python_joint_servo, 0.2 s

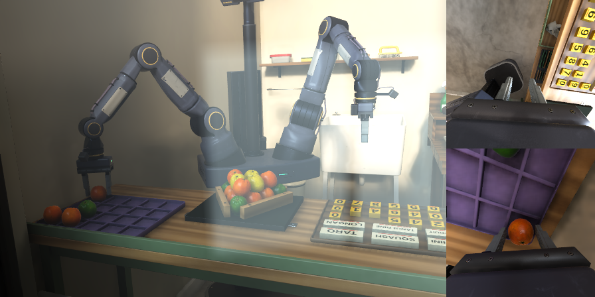R joints 62 23 -8 94 -5 44 -58, 210 -617 38, 0 0 -100, -16 -99 0, 62. L joints -27 8 -32 111 -18 62 65, 375 281 183, 0 0 -100, 88 -47 0, 36. Torso joints 532. Base. Camera 1615 -421 443, -97 17 -20, 18 98 -5
right.servo_j([1.085, 0.398, -0.147, 1.646, -0.087, 0.776, -1.004])
right.gripper.move(0.062)
left.servo_j([-0.466, 0.132, -0.562, 1.941, -0.317, 1.079, 1.138])
left.gripper.move(0.036)
torso.move(0.532)
base.move(0.000, 0.000, 0.000)

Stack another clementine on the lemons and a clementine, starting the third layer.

right.servo_j([1.085, 0.397, -0.147, 1.646, -0.088, 0.778, -1.003])
right.gripper.move(0.060)
